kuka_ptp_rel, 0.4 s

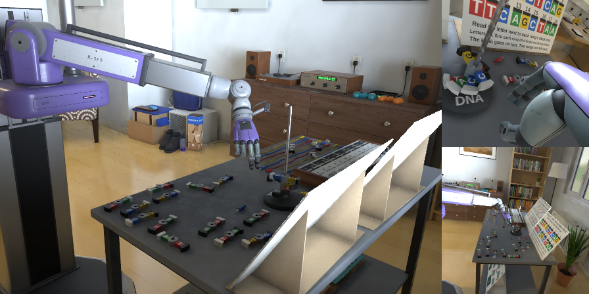R joints -39 77 173 -41 -72 99, 653 346 107, 11 6 -99, 69 -72 3, 29, tips 15 25 122, 24 70 123, 6 69 123, -8 31 77, -18 32 67. Torso joints 706. Base. Camera 1295 -597 525, -60 74 -31, 77 64 3

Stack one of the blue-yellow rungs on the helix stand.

PTP_REL {A1 0.19, A2 -5.22, A3 -86.4, A4 4.45, A5 20.21, A6 -21.57}
GRIP(29.4)
